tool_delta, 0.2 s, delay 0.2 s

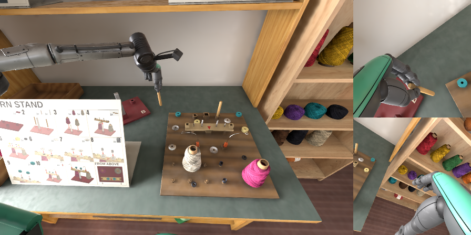R 428 73 139, -1 100 0, 21 0 98, 96, tips 15 -12 123, 21 106 124, 4 106 125, -13 107 122, -28 104 102. L -87 327 521, 0 100 1, 2 1 -100, 2, tips 16 -38 124, 24 -54 125, 6 -56 126, -10 -43 56, -22 -42 51. Base. Head 12 39. Camera 508, -1 70 72, 100 2 0

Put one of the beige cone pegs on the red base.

R500500500500500500500t500500500i500500500r500500500 L394489487500500472498t499489496i499504499m499508496r500500500l501501501 B500500500 E501500
